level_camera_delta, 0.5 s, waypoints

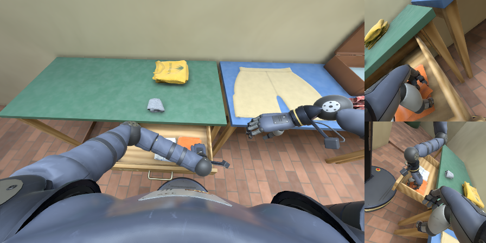R 320 469 216, 1 100 0, -99 1 14, 44, tips 14 18 124, 21 76 125, 4 76 125, -13 77 122, -28 79 109. L 100 696 206, 0 100 0, -5 0 -100, 21, tips 15 -22 124, 15 -72 126, 6 -44 74, -10 -40 66, -22 -39 59. Base. Head 3 58. Camera 1401, 0 85 53, 100 0 0

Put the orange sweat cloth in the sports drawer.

R500500500500500500501t500500500i500500500r500500500l500500500 L500500494500500500506t500504500i499496500m500501500r500500500l500500500 B500500500 E499500
